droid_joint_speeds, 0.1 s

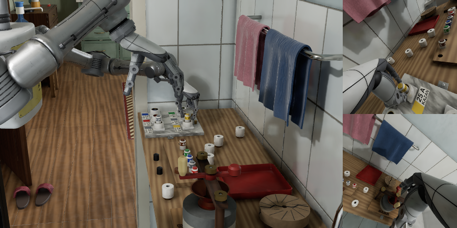R joints 68 82 -31 114 -99 92 -133, 536 -289 1168, 0 0 -100, 100 0 0, 104, tips 9 -10 133, 25 112 135, 7 113 135, -11 113 131. L joints 21 63 -24 111 57 -61 15, 622 390 849, 0 0 -100, -92 39 0, 17, tips 15 -28 134, 16 -74 135, 7 -48 70, -11 -46 63. Torso joints 687. Base. Camera 625 -1321 1492, -4 94 -35, 100 4 0

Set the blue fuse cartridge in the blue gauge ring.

[0.00, 0.00, 0.00, 0.00, 0.00, 0.00, 0.00, 0.00, 0.000, 0.000, 0.000, 0.000, 0.000, 0.000, 0.000, 0.000, 0.000, 0.000, 0.000, 0.000, 0.02, 0.04, 0.02, 0.04, 0.04, -0.04, 0.02, 0.82, -0.001, 0.012, 0.001, 0.000, 0.000, 0.000, -0.005, 0.003, 0.016, 0.000, 0.004, 0.025, 0.001, 0.000, 0.000, 0.00]
